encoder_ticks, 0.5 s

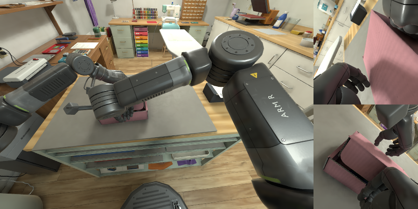R joints 117 3 -103 105 72 -81 105, 435 89 77, -7 0 -100, 100 0 -7, 0, tips 14 43 122, 23 51 126, 3 49 125, -13 51 122, -27 53 109. L joints 89 35 -70 84 89 -62 -44, 616 96 95, 35 3 -94, -13 99 -2, 37, tips 15 -20 125, 21 -73 125, 4 -72 125, -12 -73 121, -27 -75 109. Torso joints 186. Base. Head -9 39. Camera 155 -12 467, 66 -12 -74, -16 -99 3
3384,2080,880,3246,2872,1124,3244,0,14,43,122,23,51,126,3,49,125,-13,51,122,-27,53,109,3062,2446,1253,3006,3060,1347,1547,37,15,-20,125,21,-73,125,4,-72,125,-12,-73,121,-27,-75,109,186,0,0,2048,1944,2490

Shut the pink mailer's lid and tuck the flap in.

3365,2085,888,3233,2906,1130,3221,0,15,43,122,23,50,126,4,50,125,-13,51,122,-27,53,109,3058,2442,1244,3004,3055,1344,1549,41,18,-22,125,23,-84,127,4,-73,125,-12,-73,121,-27,-75,109,185,0,0,2048,1944,2490
